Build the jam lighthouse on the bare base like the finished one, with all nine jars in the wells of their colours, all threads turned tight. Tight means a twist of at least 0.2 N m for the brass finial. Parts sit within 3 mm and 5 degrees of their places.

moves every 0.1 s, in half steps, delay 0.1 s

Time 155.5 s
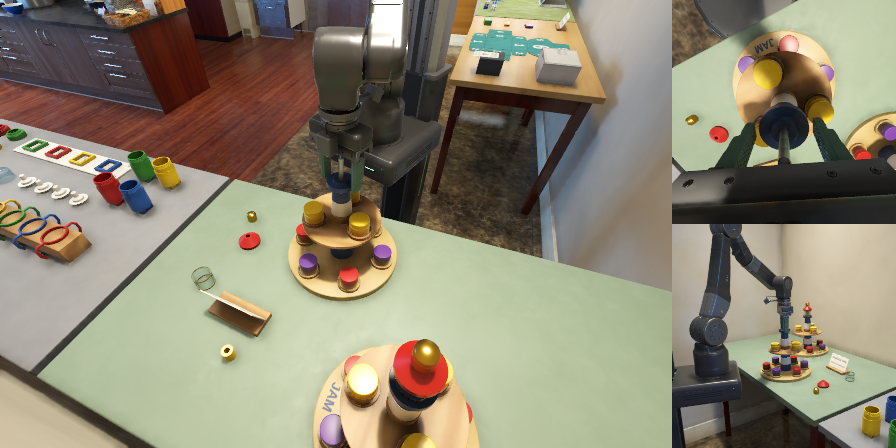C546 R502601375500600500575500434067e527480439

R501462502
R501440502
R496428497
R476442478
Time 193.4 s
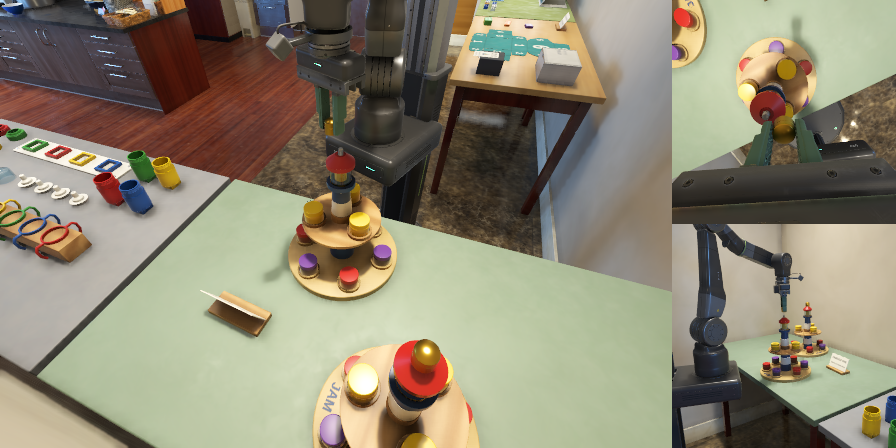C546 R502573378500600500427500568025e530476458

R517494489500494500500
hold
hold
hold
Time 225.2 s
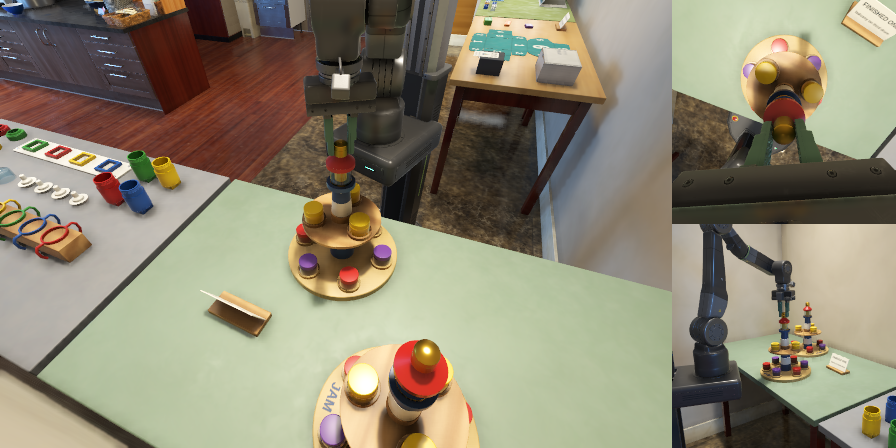C546 R502583375500600500401500490025e529477450

hold
hold
R498498501
R500498500500472500500
R500498500500430500500
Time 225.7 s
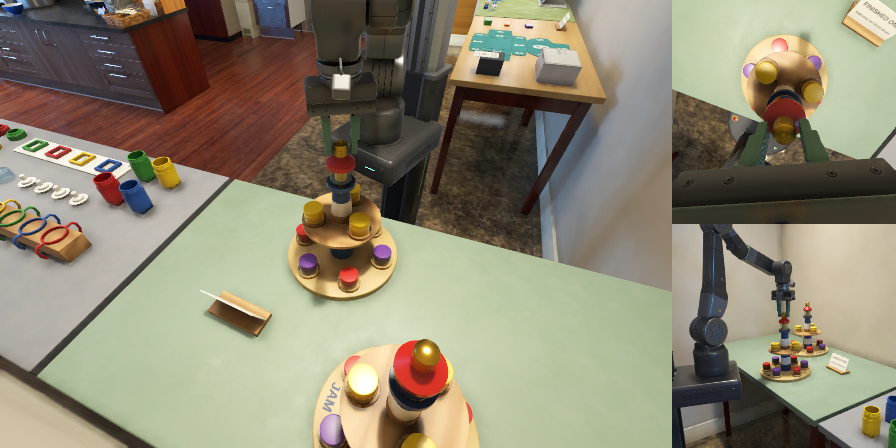C546 R503583375500600500402500482035e529477450

R501498502498404501500
R501498502500396500500
R501500502500396500500
R500500500500396500500
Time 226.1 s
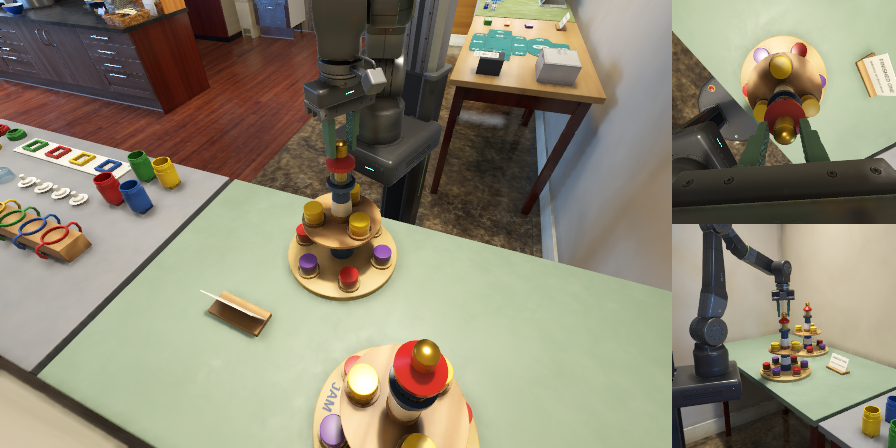C546 R503583375500600500432500427035e529477450

R499500503500396500500
R499498503500396500500
R498500501500396500500
R500500500500396500500
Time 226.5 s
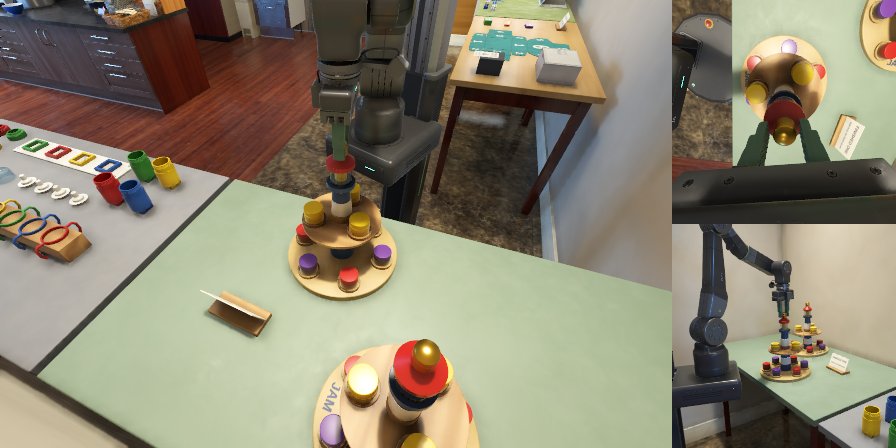C546 R503583375500600500512500401035e529477450

R501500502500396500500
R501498502500396500500
R499498503500396500500
R498500501500396500500
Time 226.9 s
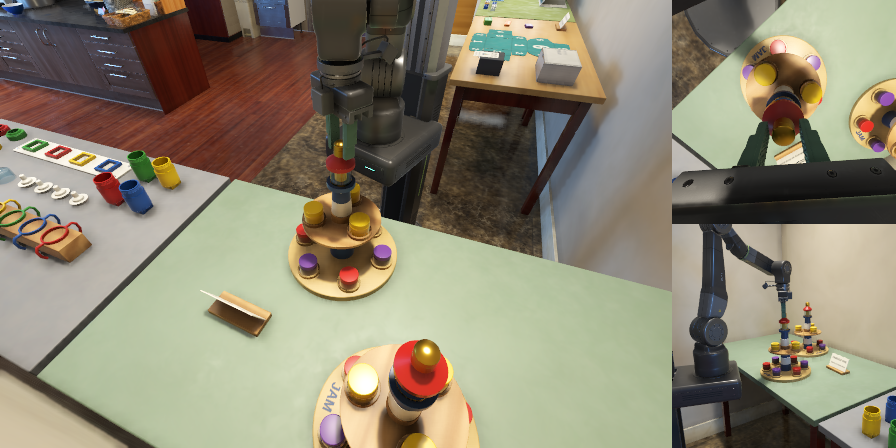C546 R503583375500600499571500430035e529477451

R501500502500396500500
R501498502500396500500
R501498502500396500500
R498500501501396502500
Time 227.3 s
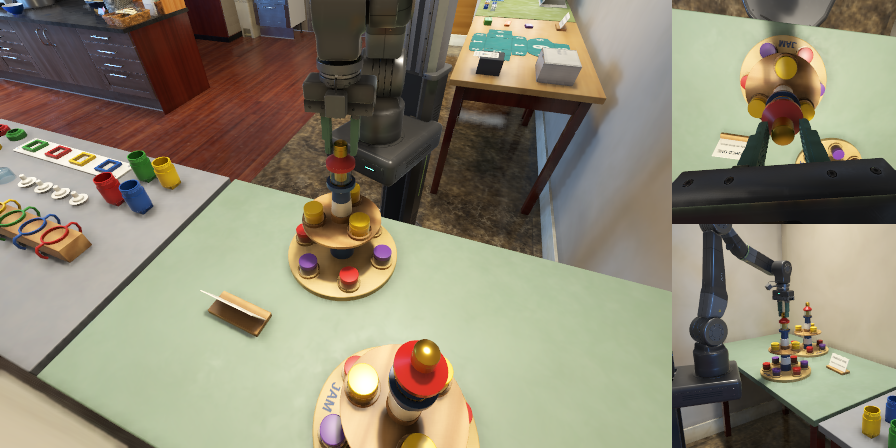C546 R503583375500600500600500509035e529477451

R498500501501396502500
R501500502500396500500
R501498502500396500500
R499498503500396500500
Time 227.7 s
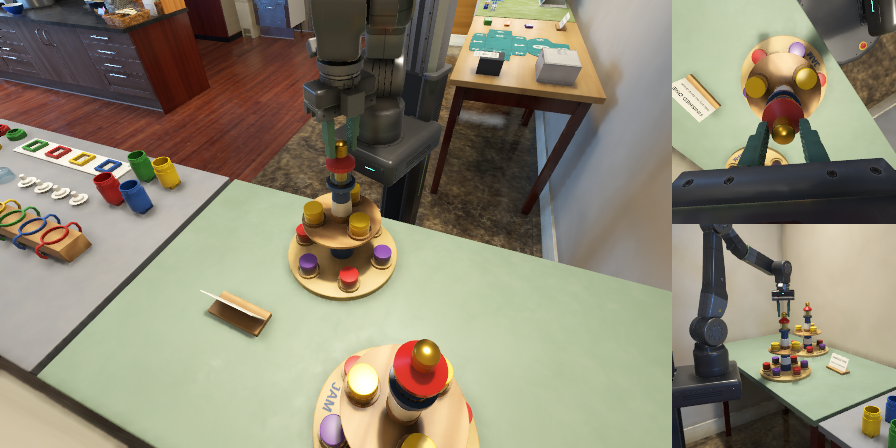C546 R503583375500600500572500569035e529477450

R498500501500396500500
R500500500500396500500
R501500502500396500500
R501498502500396500500
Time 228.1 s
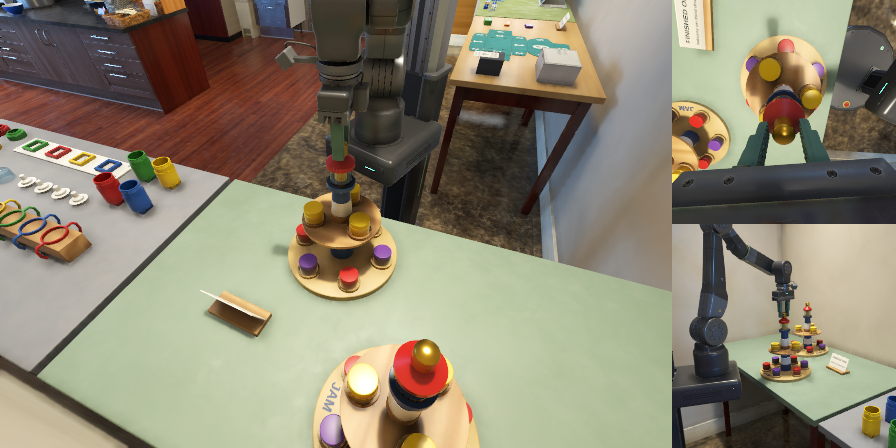C546 R503583375500600500494500600035e529477450

R499498503500422500500
R498498501500464500500
hold
R501500502499500498478
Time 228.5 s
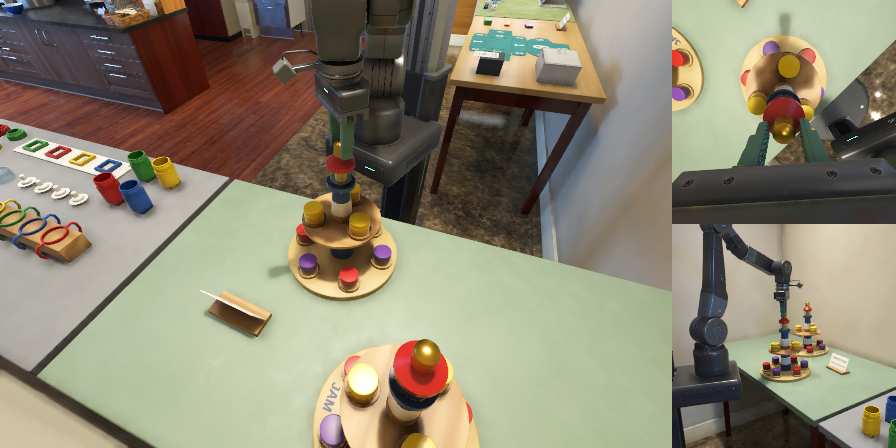C546 R503583375500600500460500592035e529477450

R501500502
hold
hold
hold
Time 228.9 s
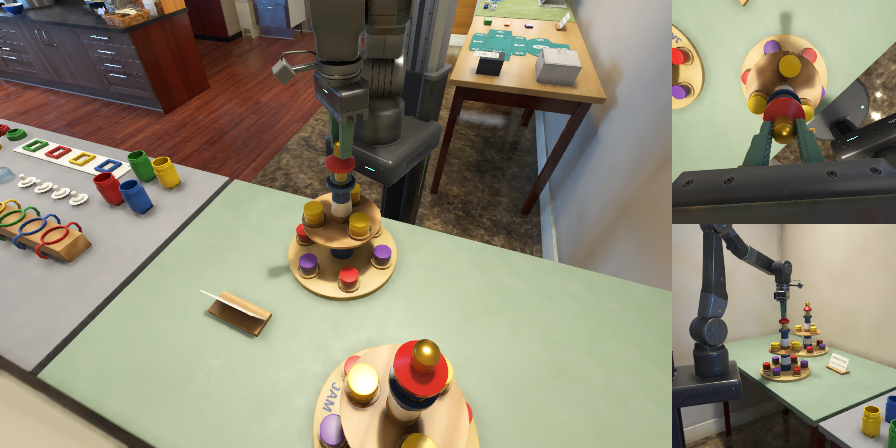C546 R503583375501600500460500592025e529477450

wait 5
R500500500
hold
hold
R500500500500544500500
R500500500500586500500
R500500500501604502500
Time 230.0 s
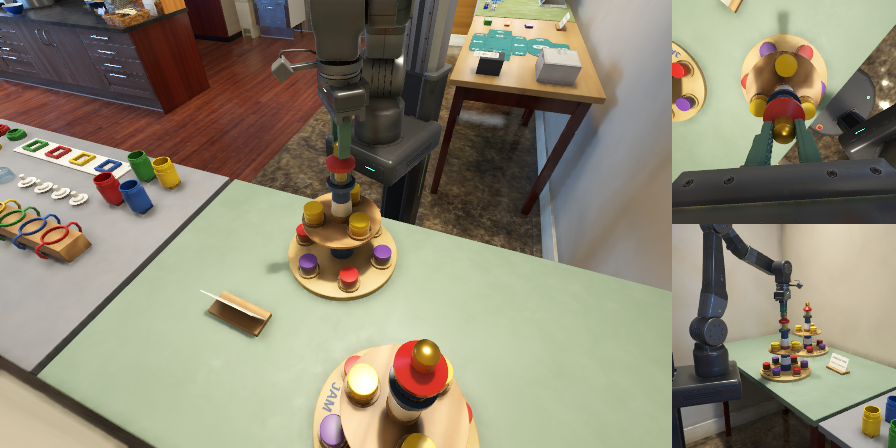C546 R503583375501600500490500599025e529477450

R500500500501604502500
R500500500500604500500
R500500500500604500500
R499500503500606500500
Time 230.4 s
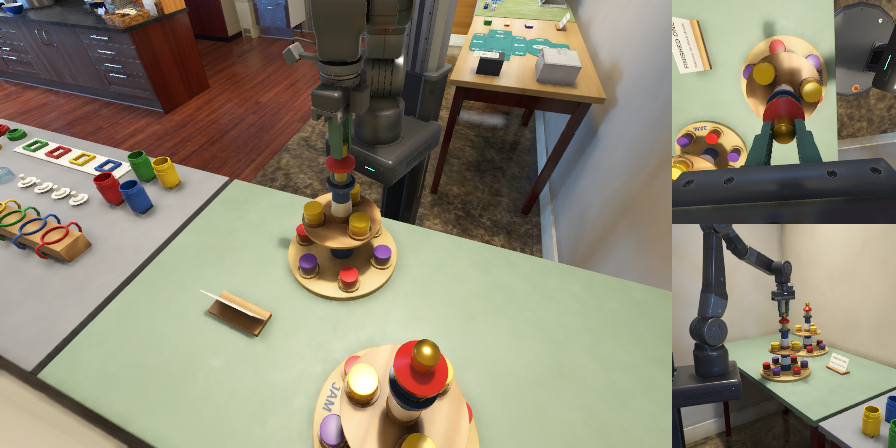C546 R503583375500600500569500572025e529477450

R501500502500606500500
R501500502500604500500
R501500502500604500500
R501500502500606500500
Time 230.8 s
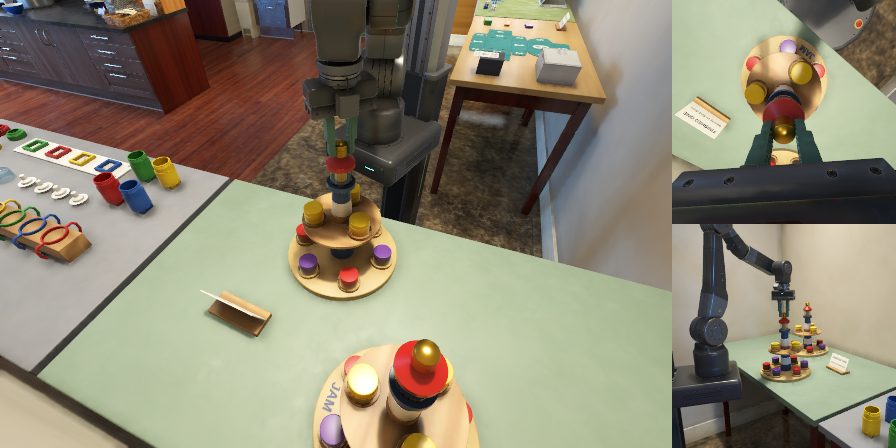C546 R502583375500600500599500513025e529477450

R501500502500606500500
R501500502499604498500
R501500502499604498500
R501500502500606500500
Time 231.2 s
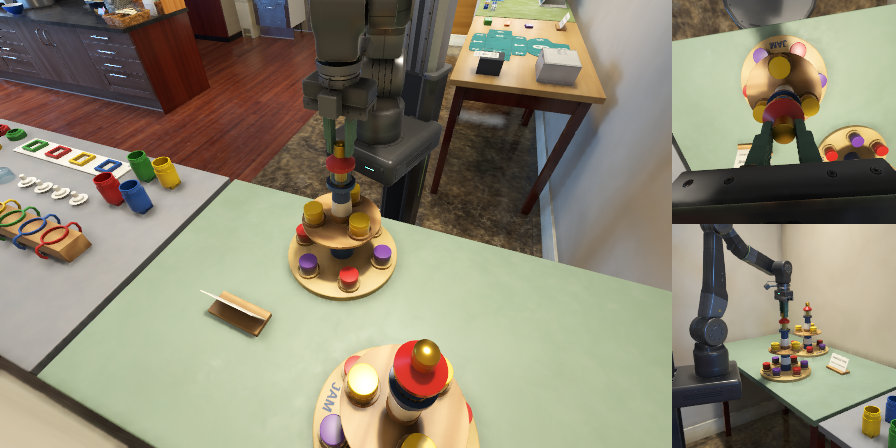C546 R502583375500600500574500433025e529477450

R503500501500606500500
R503500501500606500500
R503500501500608500500
R500500500500608500500
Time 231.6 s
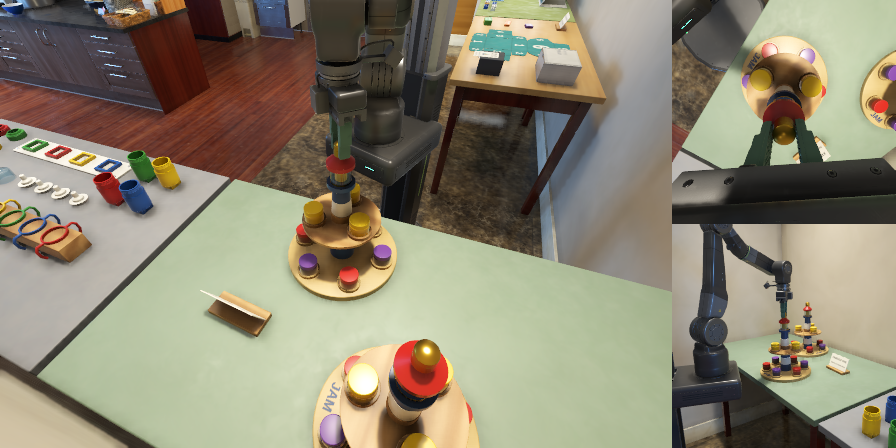C546 R503583375500600500515500401026e529477450

R500500500500606500500
R500500500498606501500
R500500500500600500500
R501500502500564500500
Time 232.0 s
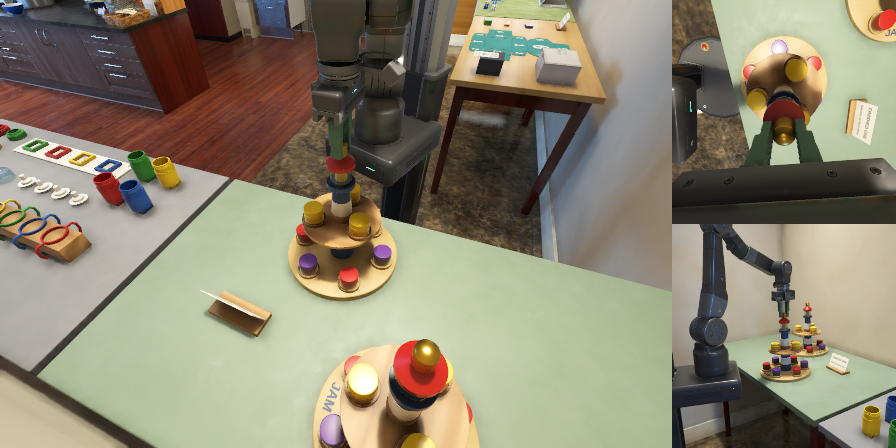C546 R503583375500600500443500418026e529477450

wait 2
R499500503500502500500
hold
R499500503500504500500
R499500503500520500500
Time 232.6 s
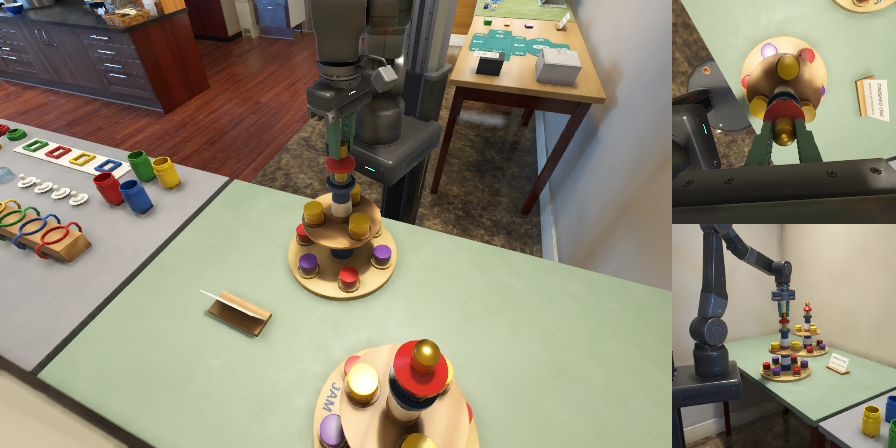C546 R503583375500600500435500424025e529477450

R499500503500536500500
R501500502500528500500
hold
hold
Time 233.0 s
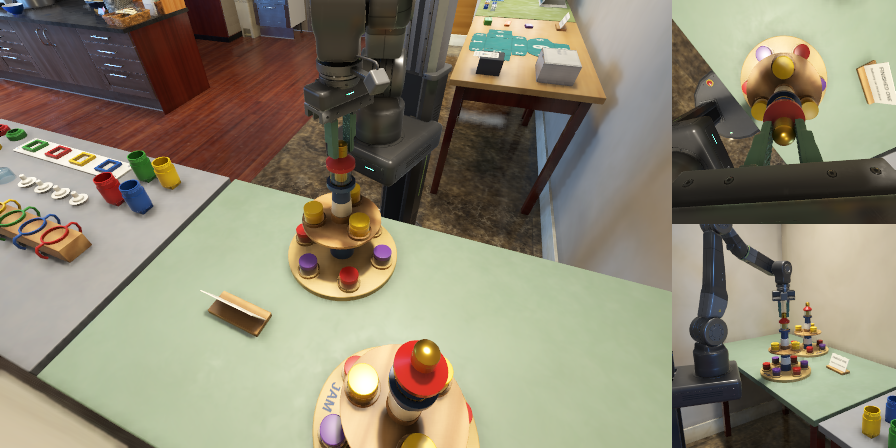C546 R503583375500600500423500437026e529477450

R501500502500520500500
R501500502500536500500
R499498503500528500500
hold
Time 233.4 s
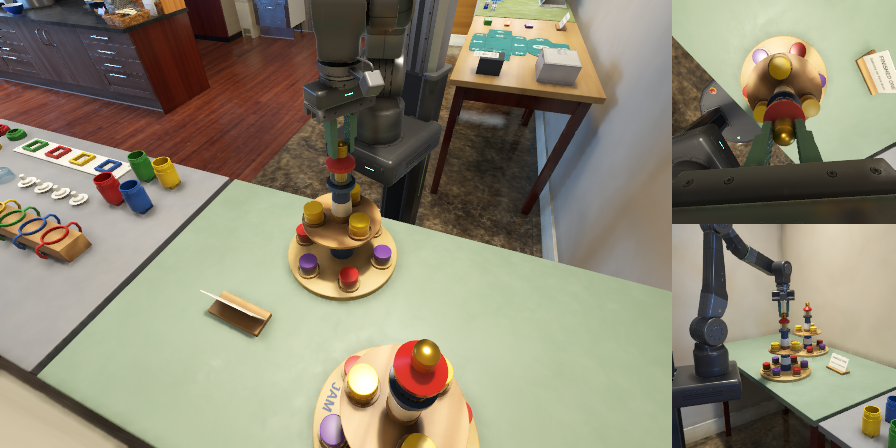C546 R503583375500600500414500449025e529477450

hold
R499498503500522500500
R501498502500538500500
R501498502500528500500
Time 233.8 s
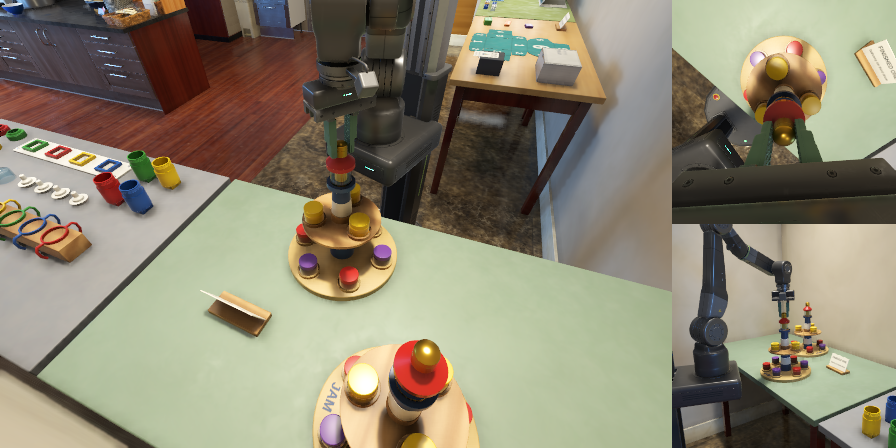C546 R502583375500600500409500459026e529477450

hold
R501500502500504500500
hold
hold
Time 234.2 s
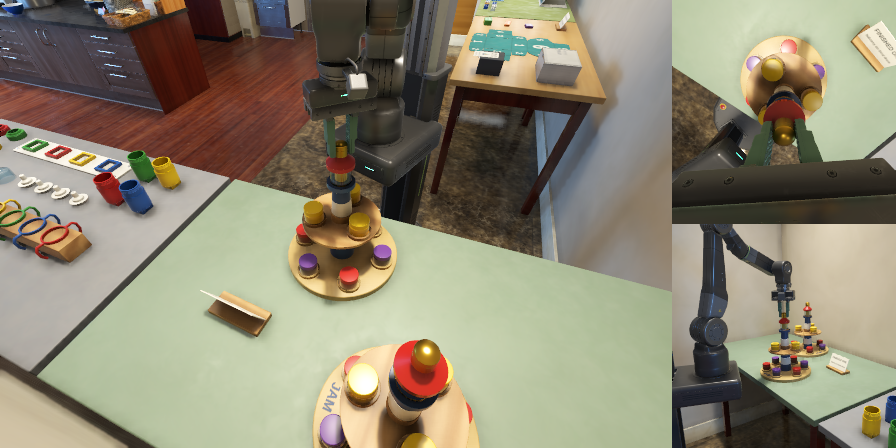C546 R503583375500600500406500467025e529477450

R501500502500500500510
hold
hold
hold
hold
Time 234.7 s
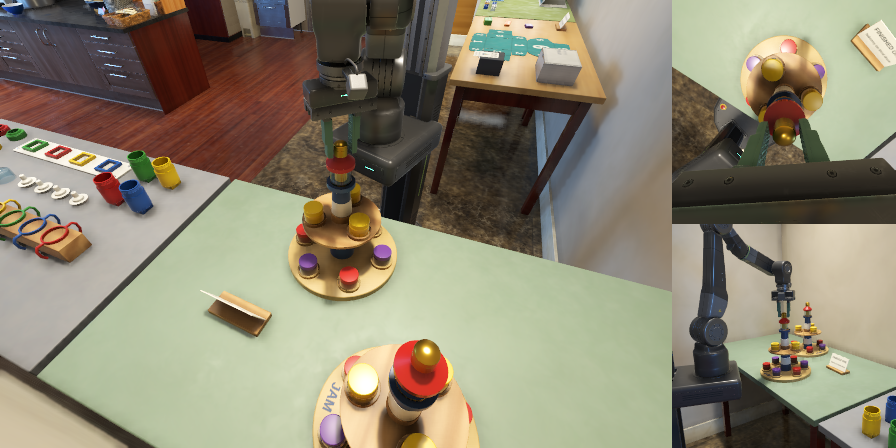C546 R503583375500600500406500467035e529477450

R499498503
R499496503
R499480503
R500462504500500500535
R505448520
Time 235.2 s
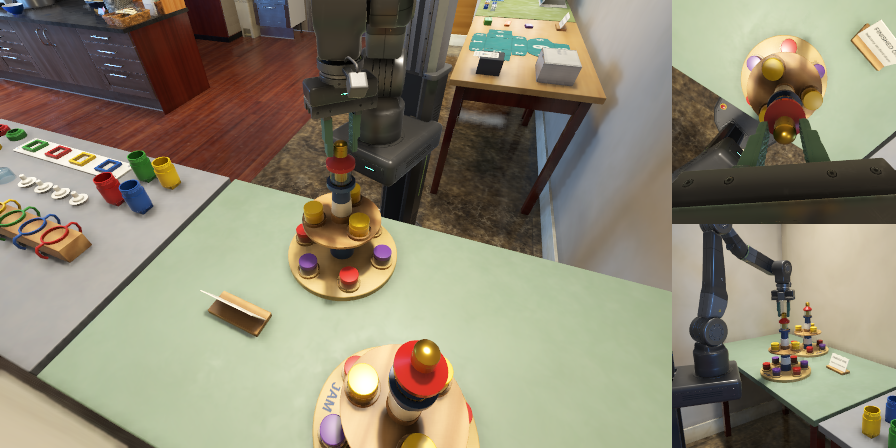C546 R503581375500600500406500467035e529477452

R510440539
R522440563
R528446575
R527454569
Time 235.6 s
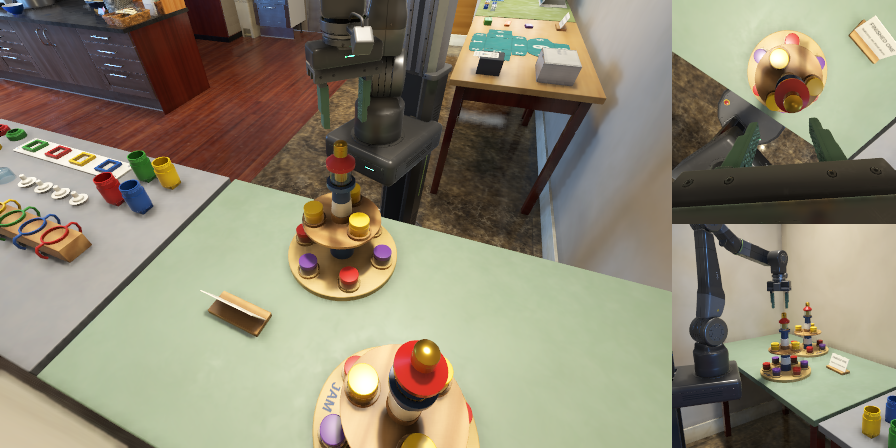C546 R506569385500600500406500467070e532475470

R521464556
R516472541
R511480530
R505488515
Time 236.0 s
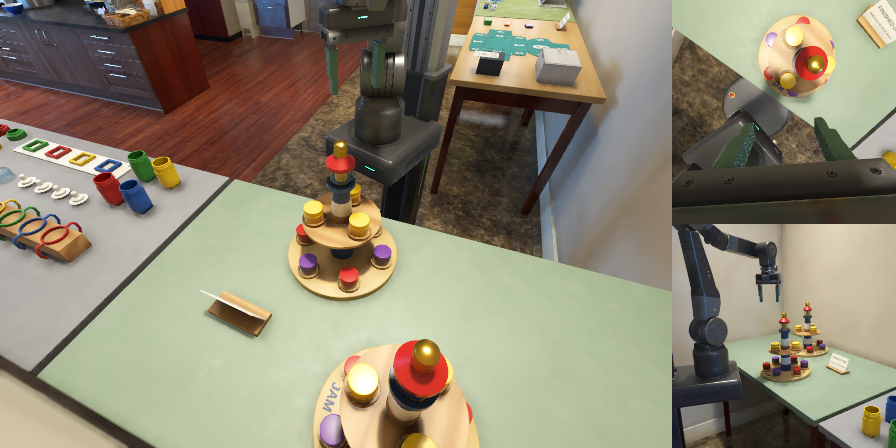C546 R510561396500600500406499467070e533476482

hold
hold
hold
hold
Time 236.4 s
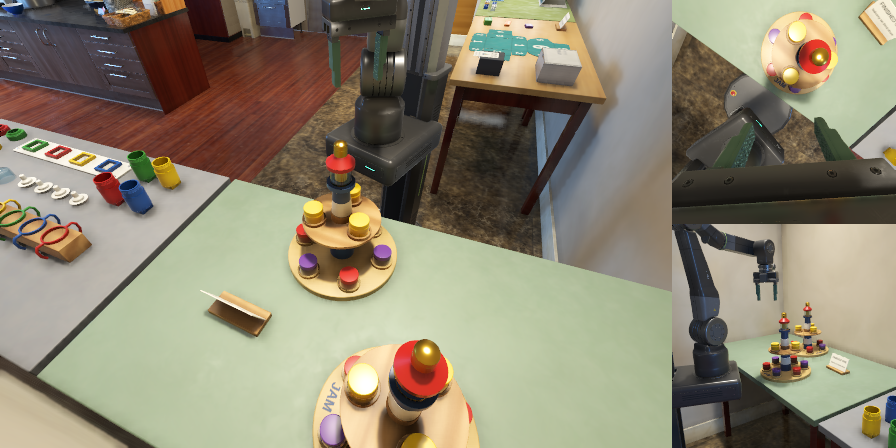C546 R511560397500600500406500467070e533476483

hold
hold
hold
hold
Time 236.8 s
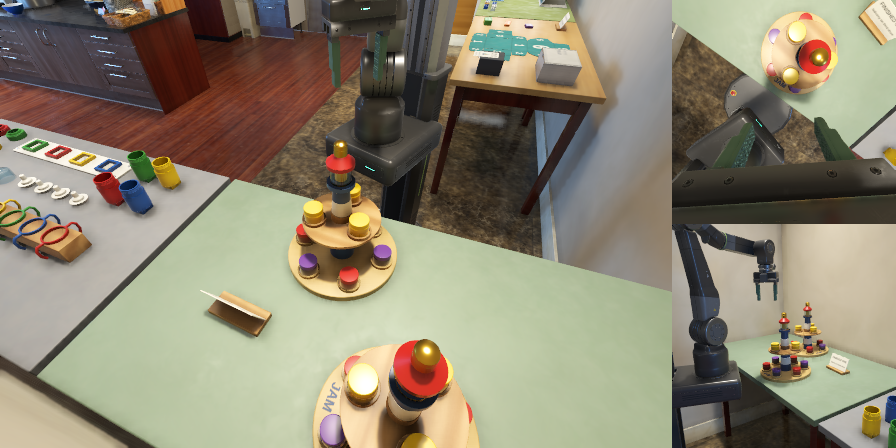C546 R511560397500600500406500467070e533476483

hold
hold
hold
hold
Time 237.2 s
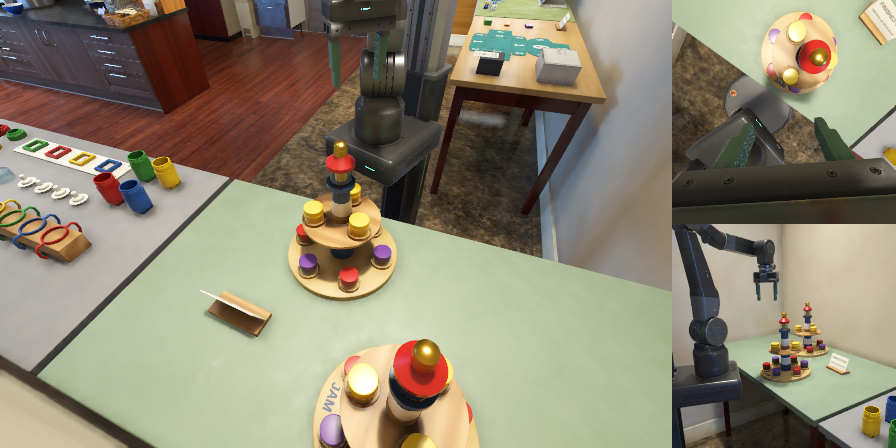C546 R511560397500600500406500467070e533476483

done
